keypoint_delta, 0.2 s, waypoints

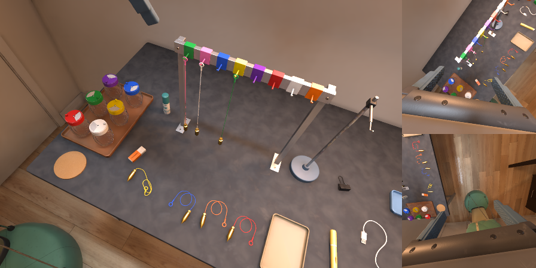R -300 145 -96, 0 100 0, -29 0 -96, 110. L -71 193 409, 34 91 22, 3 23 -97, 110. Camera 714, 4 84 54, 100 -5 0

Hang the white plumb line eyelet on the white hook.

R500500500 L494524481536489528505482513
